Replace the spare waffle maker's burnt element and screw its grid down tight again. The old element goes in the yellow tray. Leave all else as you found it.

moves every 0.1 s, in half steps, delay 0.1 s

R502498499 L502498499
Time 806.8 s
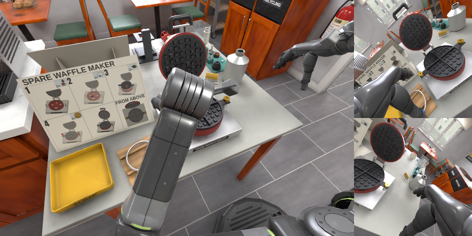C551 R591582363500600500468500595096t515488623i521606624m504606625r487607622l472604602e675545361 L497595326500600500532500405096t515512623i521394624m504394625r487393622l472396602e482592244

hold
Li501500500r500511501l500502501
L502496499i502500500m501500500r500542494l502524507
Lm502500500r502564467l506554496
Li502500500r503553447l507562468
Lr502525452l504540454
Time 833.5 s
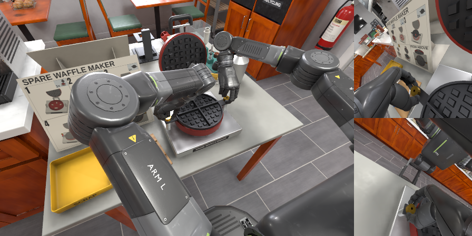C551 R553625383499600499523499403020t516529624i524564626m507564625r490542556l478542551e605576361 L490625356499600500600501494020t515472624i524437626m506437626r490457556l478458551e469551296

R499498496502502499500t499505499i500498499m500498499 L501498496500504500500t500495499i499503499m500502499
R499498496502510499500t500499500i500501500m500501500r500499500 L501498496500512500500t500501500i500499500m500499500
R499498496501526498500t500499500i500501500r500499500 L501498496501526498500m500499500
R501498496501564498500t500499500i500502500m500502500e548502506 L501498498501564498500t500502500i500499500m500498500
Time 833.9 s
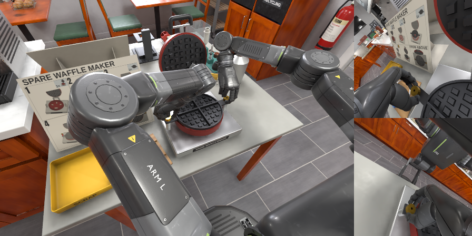C551 R553625383499600500520500402021t516528625i524564626m506565625r490542556l478542551e605576362 L490625356499600500600501490022t516472624i524436626m506436626r490457556l478458551e468551295

R501498498501602498500t500499500i500502500m500503500 L501498498500600500500t500503500i500498500m500498500
R502498499501624498500t500496500i500506500m500505500r500500501l500500501e619494502 L501498498500624500500t499505500i500494500m500494500r500501501l500500501e424504420
R503498497500628500500t500495499r500500503l500499503 L501496496500626500500t499505500i499493500r500502504l501502503
R505496497500622500500m500503500r500499503l501497504 L501496496500620500500t499502500i500496500r500501503l501503504e430524413
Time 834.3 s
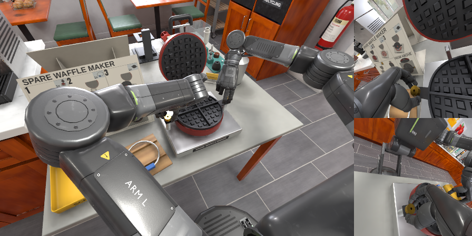C551 R553625383500600500462500407027t516525625i524567626m506568625r490541556l478542551e620576363 L490625356500600500577500436028t516476624i524433626m506433626r490457556l478458551e458551284

R502496499501614502500t499499500i500501500r500499507l500499504e609484479 L499498498500614500500r500502506l500501503e445522426
R500498500501602502500l500499502 L498498499501602498500t500499500r500501504l500501502e463516443
R501496498501590502500l500500502 L498496499502588499500r500500504l500500502
R503498497499580502500t500501500r500500502 L498498499502580499500r500499503
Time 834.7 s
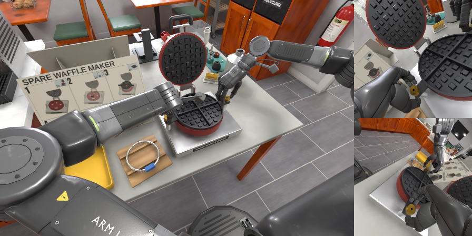C551 R553624383500600500408500461034t515522624i524571626m506571625r490540563l478540555e642572359 L490625355499600499510499401034t515478624i524429626m506429626r490459562l478460555e447554270

R501498498500576500500r500500502l501500502e532456480 L498498499501576498500r500500502l500500502
R501498498500574500500e518440480 L498496501501574498500r500500502e478564496
R501496498502574501500l500500502 L500496500501574498500l500500502e481582508
R501498498502572501500l500500502 L499500498500574500500r500501501
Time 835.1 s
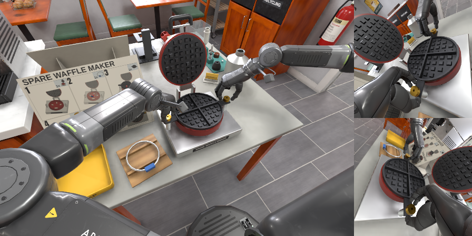C551 R553625383500600500401500514033t515523624i524571626m506571625r490540565l479539557e649564355 L490624356499600500458499409034t515477624i524429626m506429626r490459565l478461557e443562266

R499496498500574500500e488458491 L499498498500574500500r500501501l501500502
R501498496499574502500e489492501 L501498498502574501500
R502498499499576502500e486522513 L502498499500574500500
R500498500500580500500 L502498501500580500500
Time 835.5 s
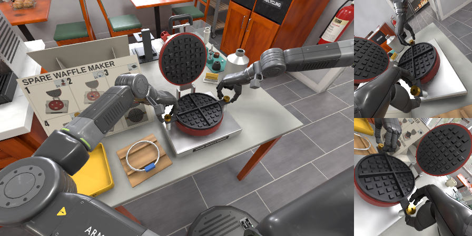C551 R553625382500600500419500559033t515523624i524571626m506571625r490540566l479539559e648556353 L490625355500600500420499440034t515477624i524429626m506429626r490460566l479461559e442573271

R500496500500594500500 L500498500500594500500
R499498498500608500500 L501500498500608500500e555518589
R499498498500620500500 L501500498500620500500
R500498500501628498500e377480513 L502498499499626502500e588500604
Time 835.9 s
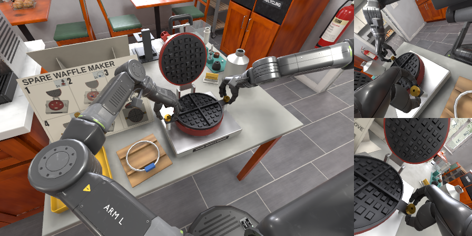C551 R553625383499600499469500595033t515523624i524571626m506571625r490540566l479539559e639556356 L490625356500600500400500498034t515477624i524429626m506429626r490460566l479461560e449578284

R501498498501630498500 L502498499499630502500
R501498496501622498500e385500503 L502496499499622502500e593476578
R502498494499582498500 L501498498498580501500
L501494498499534504500
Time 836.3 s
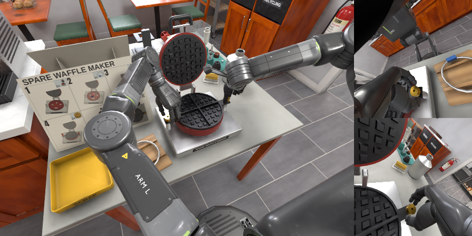C551 R553625383499600501551500586033t515523624i524571626m506571625r490540566l479539559e616554358 L490625356501600500433501575034t515477624i524429626m506429626r490460566l479461560e466577301

hold
R501496498500500500500
R501498498
hold
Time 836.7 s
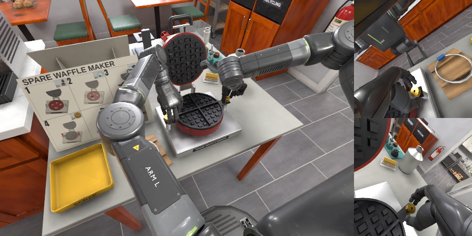C551 R553624383500600500564500577033t515523624i524571626m506571625r490540566l479539559e613554357 L490624355500600500445500584034t515477624i524429626m506429626r490460566l479461560e469575304

L501500498500500500500
L501498498
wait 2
Rt500505500i500494500m500495500 L501498498t500495500i500507500m500506500
L501498498500498500500
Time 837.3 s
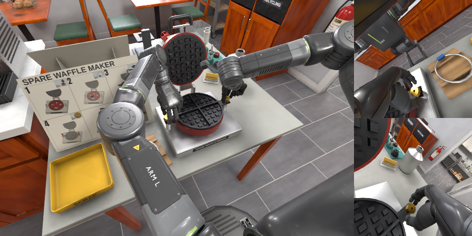C551 R553625383500600500564500577033t515523624i524571626m506571625r490540566l479539559e613554357 L490624356500600500445500584034t515477624i524429626m506429626r490460566l479461560e469576304

R501498498500498500500t500505500i499494500m500495500 Lt500495500i499508500m500506500
R501498498500496500500t500505500i499493500m500495500 L501498498500496500500t500495500i499508500m500506500
R501498498500492500500i500498500m500499500 L501498498502492501500t500501500i500503500m500506500
R501498498500480500500t500503499i500497499m500498499 L501498498502480501500t500496499i500505499m500502499
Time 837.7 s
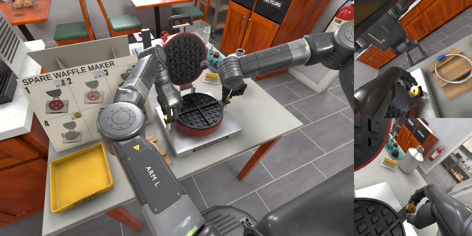C551 R553625383500600500563500578023t515527625i524566626m506566626r490540566l479539559e613554357 L490624356500600499444500583023t515473625i524436627m506435626r490460566l479461560e469576304

R501500498500442500500t500510497i499494498m500495498r500500498l500500499 L499500498502442501500t501489497i499507497m500504497r500500498l500500498e462500471
R501500498500400500500t501515495i498490497m499492497r500500497l501500497 L499500498500400500500t502482495i498510496m500507496r500500497
R502498499500378500500t501517495m499492497e613504495 L499498498500376500500t502482495m500509496l501500497e414498417
R503498497500374500500t501517495i499490497m500491497r500500497 L501498498501372498500t503483495i498510497r500500497
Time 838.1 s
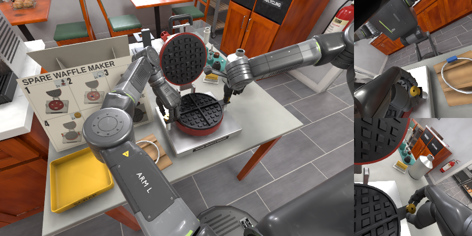C551 R553625383500600500531500595021t515529624i524564626m506565625r490540564l479540558e622554357 L490625356499600500418499558021t514472624i525437626m506435625r490460564l479461558e462576298

R502498499500378500500r500500497l500500498e611522486 L501496498502376499500r500500497l501499497e423486401
R502498499499386502500l500500498e596520482 L501496498502384499500t504484495
R502498499499396502500r500500497l500500498 L499496498502396499500r500500497l500500498
R501498498499408502500r500500497l500501498e551520489 L499496498502408499500t505484496r500500497l500500498
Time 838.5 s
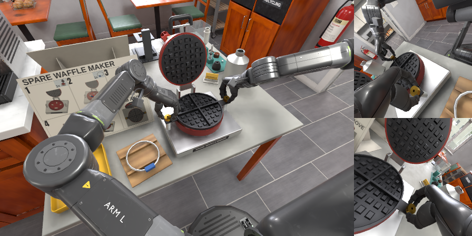C551 R553625383501600499451501587020t515529624i524564626m507565625r491540561l479540555e643557355 L490625356499600499402499479020t514471624i525437626m506436625r490460561l479460555e447573280

R501498498499418502500 L499496498502416499500
R501498498499424502500r499501498l500501498 L501496498502420499500r500499498l500499498e492450461
R501498498499426502500 L501498498501424498500e505434472
R501498498500428500500e503558513 L501496498500428500500
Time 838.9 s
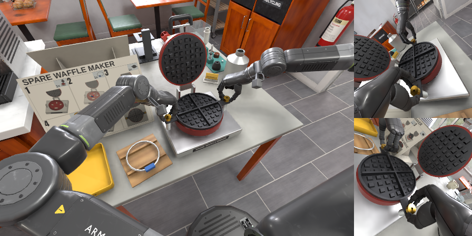C551 R553625383500600500410500545020t515529624i524564626m507565625r490540558l479541553e650562354 L490625356500600500431500427020t515472624i525437626m506436625r491460558l479460553e443567269

R501498498500428500500r500501499l500501499 L499496496500428500500t503484495r499499499l500499499
R502498499500426500500 L501498496502428501500e516456500
R501498498500426500500 L501498496502428501500e506492508
R501498498500426500500r500501499 L501498496500428500500r500499499e501522521
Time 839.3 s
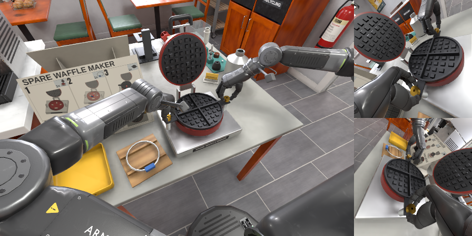C551 R554625383500600500400500497020t515529624i524564626m507565625r490541557l478542552e649572357 L490625356500600500474500404020t515471624i525437626m506436625r490459557l478459552e446554266

R501498498502424501500 L501498498500422500500
R501498498502412501500 L501498498500410500500
R501498498500396500500e403514522 L501498496500394500500t503489497i498509497m499507497r500499499l500500499
R501498498500382500500 L501498498500382500500t503488497
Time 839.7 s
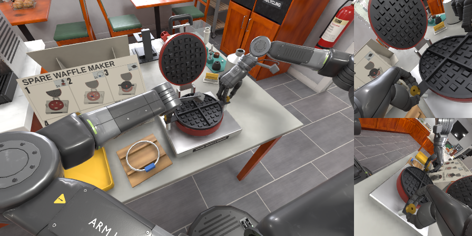C551 R553625383500600500416500446020t515529624i524564626m507565625r490542556l478542551e639577360 L490625356500600500526500404020t515471624i525437626m506436625r490458556l478458551e448555272

R501498498501376498500 L501498498500376500500t503486496i498510497m500508497
R501498498501376498500e369498501 L501496498499376502500t503483495m500508497e579492591
R499498498501380498500 L501496496498380501500
R501498498501408498500e410480489 L501496496498408501500
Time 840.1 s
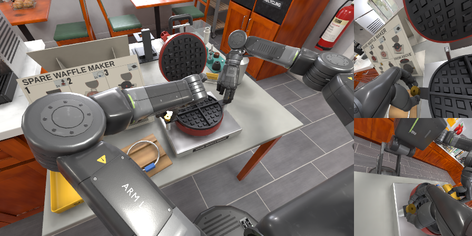C551 R553625383499600500481500402020t515529624i524563625m507565625r490542556l478542551e615578363 L490625356500600501588500453020t515472624i525438626m506437625r490457556l478458551e460552288

R501498498502452499500 L501498496500450500500i497510497
hold
R501498496502498499500 Lt503488497i498508497m500505498
Lt503487496i498509497
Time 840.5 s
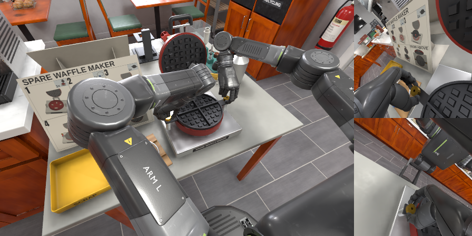C551 R553625383499600500523500403020t515529624i524563625m507564625r490542556l478542551e605575361 L490625356499600501600501493020t516472624i524437626m506437625r490457556l478458551e467553295

R501498498t501513496i498493498m499494497 Lt502489498i499507498
Rt500505499i499498499m500498499 Lt500496499i499502499m500502499
R501498498500504500500t500499500i500501500m500501500 L501496498500504500500t500501500i500499500m500499500
R501498498500512500500t500499500 L501498498500512500500t500501500i500499500m500499500
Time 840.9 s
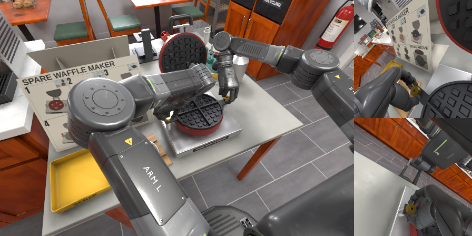C551 R553625383500600500523500403021t515528624i524564626m506565625r490542556l478542551e605575361 L490625356499600501600501493021t516472624i524437626m506436625r490457556l478458551e467553295

R501498498500526500500t500498500i500502500m500502500 L501498498500526500500t500502500i500498500m500498500
R501498496502562501500t500498500i500502500m500502500 L501498498500562500500t500502500i500498500m500498500e466492464
R502498499502602501500t500495500i500506500m500505500r500499501l500499501e591502509 L501498498500600500500t499505500i499494500m500495500r500501502l500501501
R504496499500624500500t500496500r500497503l500500503 L501498496500624500500i500494500m500495500l501503503
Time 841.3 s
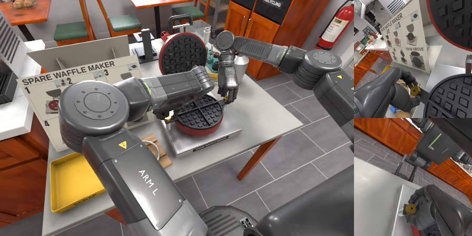C551 R553625383500600501503501400025t515526624i524566626m506567625r490542556l478542551e609576362 L490625356500600500596500473026t516475624i524434626m506434625r490457556l478458551e464553292

R503496497499628502500r500499506l501498505e628494494 L503496497500628500500t499502500i500496500r500502506l500501504e423516409
R501496496499622502500i499501500r500499505l500499503 L501496496500622500500t500499500r500501504l501501503
R501496498499614502500l501498504e607482479 L499496498500614500500t500499500l501500506e446520424
R501498498501602502500r500500502 L498498499502602499500r500500502e462520440
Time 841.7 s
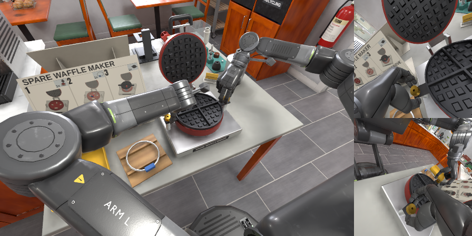C551 R554625383501600500428501431033t515522624i524571626m506571625r490540561l478540555e633575361 L490625355499600499545500411034t515478624i524429626m506429625r490459561l478460554e450555276

R501496498501588502500r500500502l501499503 L498496499502588499500r500500502
R501496498501580502500r500500502 L500496500502580499500r500500502l500500502
R501496498501576502500t500501500r500500502l500500502e535452478 L500496500501576498500r500500502
R501498496501574502500r500500502 L500498500501574498500r500500502e482560497
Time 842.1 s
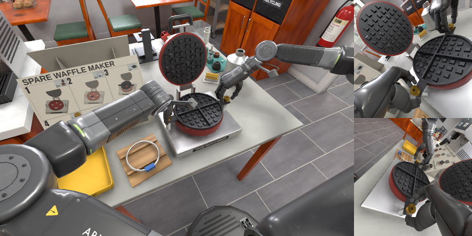C551 R554625383501600500401501488034t515522624i523571626m506571625r490540564l479539558e647570357 L490624355499600500483500402034t515478624i524429626m506429625r490459563l479461559e444559267

R501496496499574502500 L500498500501574498500r500500502e483582508
R501498498499574502500 L499500498500574500500e491586518
R499498498500574500500e486454490 L499500498500576500500
R499498498500576500500e485488502 L501498498502576501500
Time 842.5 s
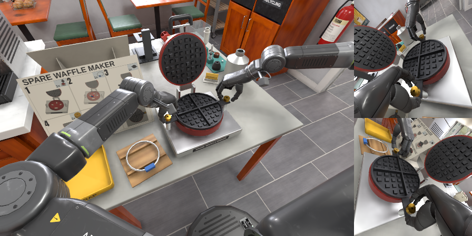C551 R554625383500600500407500537033t515523624i523571626m506571625r490540566l479539560e649558353 L490624356500600500437500422034t515478624i524429626m506429625r490459565l479461560e441572268

R501498498500578500500e481504509 L502498499502576501500
R500496500502582501500 L502496501500582500500
R500496500502594501500 L500500500499594502500
R498496499500606500500e414472513 L500498500500606500500e558510588
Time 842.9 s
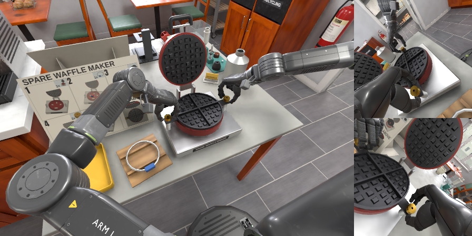C551 R554625382500600500439500579033t515523624i523571626m506571625r490540566l479539560e645556354 L490624356500600500406500465034t515478624i524429626m506429625r490459565l479461560e444579276

R499498498500620500500 L501498498500618500500
R501496498500624500500e378480509 L502498499499624502500
R501498498501626498500 L502500499499624502500e593490593
R501498498501618498500 L502498499499618502500e590468575
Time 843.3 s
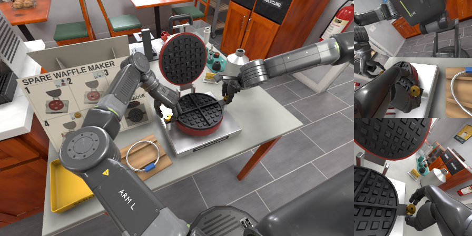C551 R553625383499600500511500599033t515523624i523571626m506571625r490540566l479539560e627551356 L490625356501600500409501540034t515478624i524429626m506429625r490459565l479461560e457581294

R499498496501584498500 L501496498499582504500
L499494498501540504500e533476523
R502498494498510499500
R501498496
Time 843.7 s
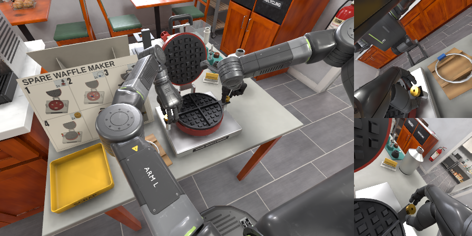C551 R553625383500600501564499577033t515523624i523571626m506571625r490540566l479539560e612552356 L490625356501600500445500584034t515478624i524429626m506429625r490459565l479461560e469576304

hold
hold
Rt500501500i500497500m500498500 Lt500498500i500504499m500501500
R501498498500498500500t500505500i500494500m500495500 L502498499500498500500t500495500i500507499m500505500
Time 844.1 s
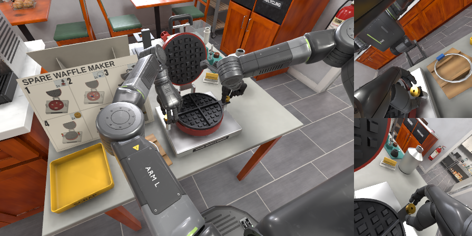C551 R553625383500600500564500577033t515523624i523571626m506571625r490540566l479539560e612552356 L490624356500600500446500584034t515478624i524429626m506429625r490459565l479461560e469575304

Rm500495500 L502498499500496500500i500506500
R502498499500496500500t500504500i500494500m500494500 L501498498500496500500t500495500i500504500m500505500
R502498499500492500500t500504500i500499500m500494500 L501498498500492500500t499496500i500504500m500505500
R501498498500480500500t500501500i500498500m500499500 L501498496500480500500t500499500i500501500m500505500
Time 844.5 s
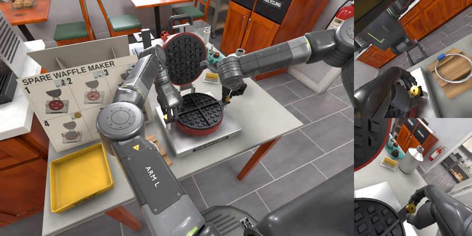C551 R553625383500600500563500578024t515527624i524566626m506566626r490540566l479539560e612552356 L490624356500600500444500583024t515473624i524435626m506434625r490459565l479461560e469575304

R501498498500442500500t500508498i500496498m500498498r500500499l500500499 L501498496500442500500t500497499i499503499m500502499
R501498498500400500500t501513496i499492498m499495497r500500497l501500497e585494498 L501498498502402501500t501489497i499505498m500503498r500500498l500500498e432502443
R503496497500376500500i499494498 L499498498502376501500t502482495i498508498m500506497r500500497
R503496497500372500500t500513496i499494498m500494498r500500497e620514490 L501496498500370500500m500507497l501500497e412494400
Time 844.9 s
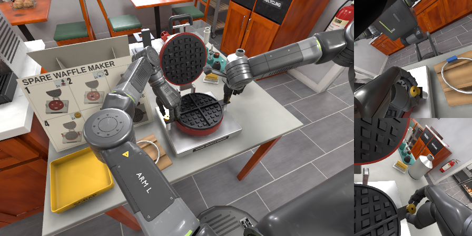C551 R553625383500600499531501595021t516528624i524564625m506565625r490540565l479539559e620551356 L490625356499600500419499558022t514472624i524436625m506435625r490459565l479461559e462576298

R502496499501378502500t500513496i499493498r500500497l501500497 L501496496501378498500i498509498m500508497r500500497l501499497
R502496499501386502500t499515495i499491497m500493497e595522484 L501496498502384499500t503484495r500500497e438480405
R502496499499398502500t499515496i499492498r500500497 L501496498502396499500t504484495i499509497l500500498
R502496499499410502500t499514496r500500497l500500498e546518489 L501496498502410499500r500500497l500500498
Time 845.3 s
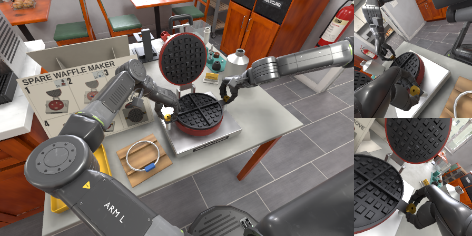C551 R553625383501600500451501587020t517530624i524564625m506565625r490540561l479539555e642555354 L490625356499600499402498479020t514471624i524436626m506436625r490459561l479460556e447574280

R500496500499420502500m500492497l500500498 L501496498502420499500e482462450
R500496500499424502500 L503496497502424501500r500499497l500499498
R500496500499424502500r500501498l500501498e517564513 L503496497502424501500e501440471
R500496500501426502500e512586518 L502496499502426501500
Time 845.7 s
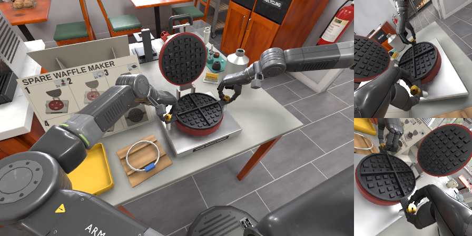C551 R553625383501600500411501546020t516530624i524564625m506565625r491540558l479539553e649559353 L490625356499600500430499428020t515471624i524436625m506436625r490459558l479460554e443567269

R502496501501428502500e497588520 L501496498500428500500r499499499l500499498
R502496499500428500500t500515495m500494498r499501499l500501499 L501496498500428500500e518452503
R500496500500426500500 L503496497500428500500e510486511
R501496498500424500500 L503496497502426501500e502514517
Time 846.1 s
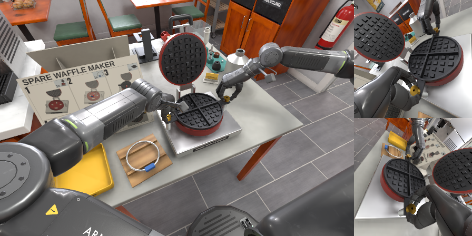C551 R554625383500600500400500498020t516529624i524564625m506565625r491541557l479540551e649574357 L490625356500600499473499404020t515471624i524436625m506436625r490458557l478459551e445555267

R501496498500420500500m500493497r500502500l500501500 L501496498502422501500e510518534
R500496500501406498500 L502496499500406500500
R500496500501392498500 L502496499499390502500
R499498498500380500500e375506519 L502496501499378502500e567474590
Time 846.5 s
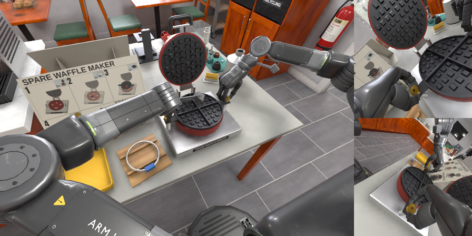C551 R554625383500600500416500446020t516530624i524564625m506565625r490542556l478542551e638579361 L490625355501600500527500404020t515471624i524436625m506436625r490458557l478458551e447557272

R499496498502374501500 L500496500499374502500
R499496498502370499500e364490499 L500496500499370502500e583488592
R499496498501374498500e373472489 L501496498499374502500
R499496498501412496500 L501496498499412502500
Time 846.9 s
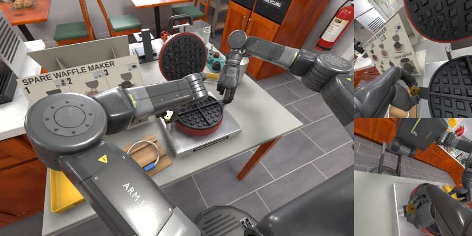C551 R553625383499600500484500401020t516529624i524564625m506564625r490543556l478542551e615579363 L490625356501600500590499456020t515471624i524437625m506436625r490458557l478458551e460553289

R499496498501460496500 L501496498498460501500
R501496496
hold
Rt498515496m500494498r500500499 L501496498500500500500
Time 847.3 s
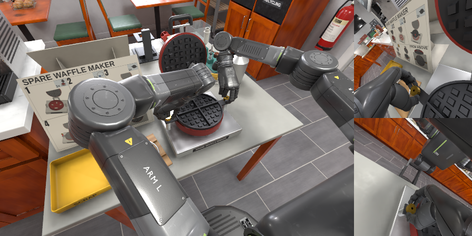C551 R553625383499600499523499403020t516529624i524564625m506564625r490543556l478542551e605576361 L490625356500600500600500493020t515471624i524437625m506436625r490458557l478458551e467554296

Rt499509498i499496499m500497499 Lt502491498i499505499m500504499
Rt500501500i500499500m500499500r499500500 Lt500499500i500501500m500501500
R501496498502506499500t500499500i500501500m500501500r500500501e501494498 L501496498500506500500t500501500i500499500m500499500
R501496498502516499500t500499500i500502500m500502500e506492500 L501496498500514500500t500501500i500499500m500498500
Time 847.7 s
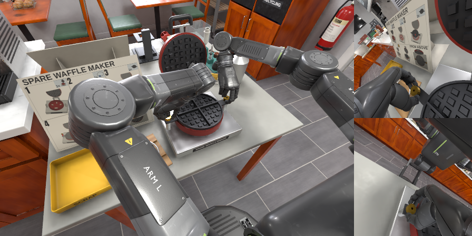C551 R553625383500600499523499403021t516528624i524564625m506564625r490543556l478542551e605576361 L490624356500600500600500493021t515472624i524436625m506436625r490458557l478458551e467554296

R501498498502540501500t500499500i500503500m500503500 L501498498500540500500t500502500i500498500
R502498499502580501500t500498500i500503500m500503500 L501498498500580500500t500502500i500497500m500497500
R502498499500612500500t500497500i500504500m500503500e604502507 L501498496500612500500t500504500i500496500m500496500e432500428
R502496499500628500500i500502500 L501498496500626500500
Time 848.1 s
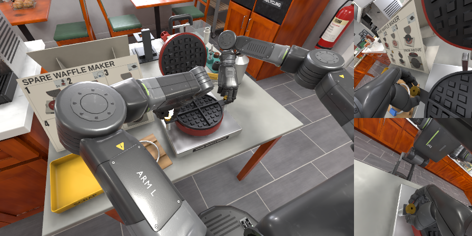C551 R553625383500600501495501400026t516526624i524567626m506567625r490543557l478542551e611576362 L490624356500600499594500466026t515474624i524434625m506433625r490458557l478458551e463553291

R503496497500626500500i500503500m500502500r500498503l501498502e627490490 L502498494500626500500t500502500i500497500r500500502l500501501e426518410
R501496496499620502500t499499500r500497504l501497503 L499498496501620498500l500501503
R501496498501610502500r500498507l500498505e599480477 L499498498501610498500i499499500m500499500r500502506l500501503e454518430
R501498498501598502500t499499500 L498498499501598498500r500501504l501501506
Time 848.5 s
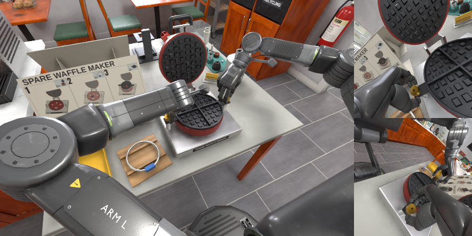C551 R553624383501600500423501437031t516524624i524570626m506570625r490541559l479540553e635574361 L490624355499600499538499407032t515477624i524430625m506430625r490458558l478459552e449556275

R501498498501586502500i499500500r500500504l500500503 L500496500502586499500r500500504
R502498499499580502500r500500502e543464478 L501498498502580499500r500499503l501501504
R501496498501576502500r500500502l501500502e526442478 L500498500501576498500r500500502l500500502
R501496498502576501500 L500498500501576498500r500500502e487554503
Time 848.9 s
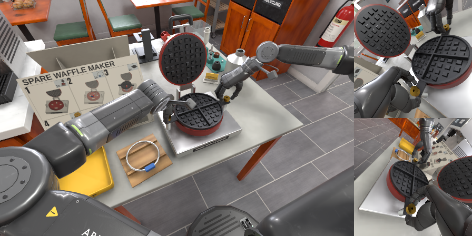C551 R554625383501600500400501494032t515523624i524571626m506570625r490540565l478539557e648569356 L490624355499600499477499403033t515477624i523430625m506429625r490459563l479460558e443560267

R501498496500574500500l500500502e497432481 L499498498501576498500l500500501
R501500496500574500500e487446486 L497502495500574500500r500501501
R499496498500574500500e487470495 L500496500502574501500r500501501
R501496498499574502500e488506507 L502496499500574500500
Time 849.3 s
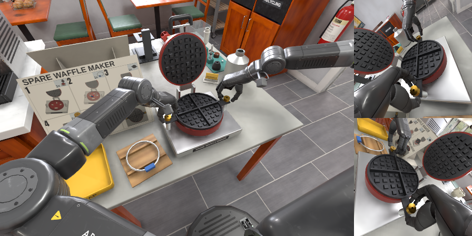C551 R554625383501600500410501543032t515523624i523571626m506570625r490540566l479539559e648556352 L490624355500600499432499427033t515477624i523430625m506429625r490459565l478461559e442570268

R501496498501574502500e481524516 L502498499500574500500
R500498500502586501500 L502498501500586500500
R498498499500602500500 L500500500500602500500
R498496499500616500500e398472517 L501500498500616500500e565516598
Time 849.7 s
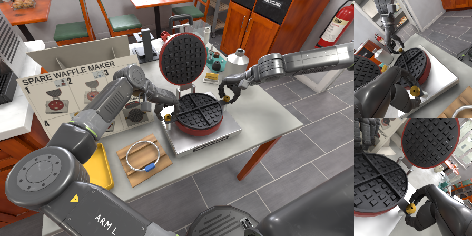C551 R554625383500600500444500583032t515523624i523571626m506570625r490540566l478539559e645557354 L490624356499600500404499471033t515477624i523430625m506429625r490460566l478461559e446576278

R499496498500624500500 L501500498500624500500
R501498498501620498500e382482508 L502496499499620502500
R501498496501608498500 L502498499499606502500
R501498496501596498500 L501496498499594502500e573484561
